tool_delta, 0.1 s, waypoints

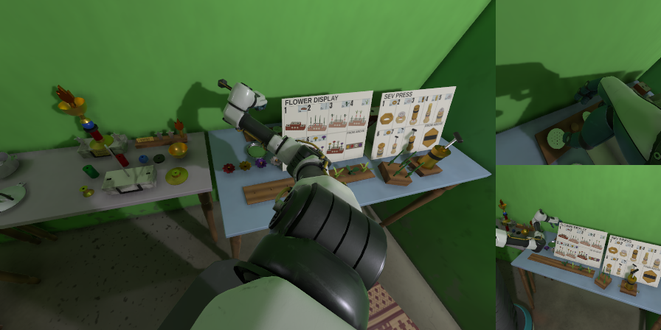R 42 464 710, -1 94 33, 59 -26 77, 61, tips 15 9 125, 24 85 126, 6 85 125, -10 40 66, -21 40 59. Base. Head -56 47. Camera 622, 4 77 64, 100 -5 0

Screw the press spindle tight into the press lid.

R512492480501498500501t500499500i500501500m500500500r500501500l499500500 B500500501
